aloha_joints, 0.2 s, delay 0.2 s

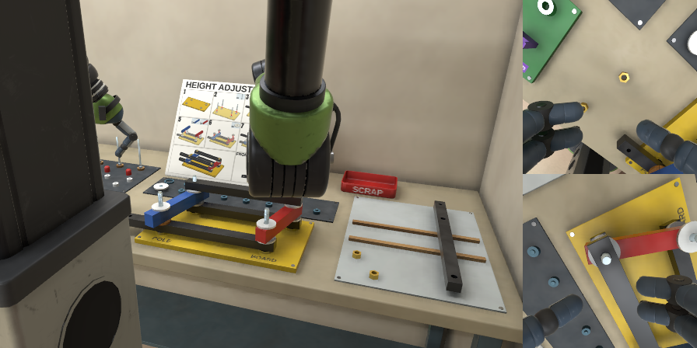R joints -18 11 93 -21 -77 -143, 557 -103 129, -9 2 -100, -94 34 9, 43, tips 0 -31 129, 12 30 131, -12 30 130. L joints 21 8 98 36 -95 110, 515 328 137, -3 4 -100, 57 -82 -5, 43, tips 0 31 130, 12 -30 131, -12 -30 131. Torso joints 734. Base. Camera -315 -298 496, 89 26 -38, 28 -96 2
[0.372, 0.139, 1.711, 0.630, -1.655, 1.927, 0.34, 0.000, 0.031, 0.130, 0.012, -0.030, 0.131, -0.012, -0.030, 0.131, -0.307, 0.193, 1.625, -0.370, -1.337, -2.497, 0.34, 0.000, -0.031, 0.129, 0.012, 0.030, 0.131, -0.012, 0.030, 0.130, 0.734, 0.000, 0.000, 0.000]

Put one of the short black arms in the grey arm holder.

[0.372, 0.139, 1.711, 0.630, -1.655, 1.927, 0.34, 0.000, 0.030, 0.130, 0.012, -0.030, 0.131, -0.012, -0.029, 0.131, -0.469, 0.236, 1.557, -0.289, -1.261, -2.634, 0.34, 0.000, -0.031, 0.129, 0.012, 0.030, 0.130, -0.012, 0.029, 0.130, 0.734, 0.000, 0.000, 0.000]
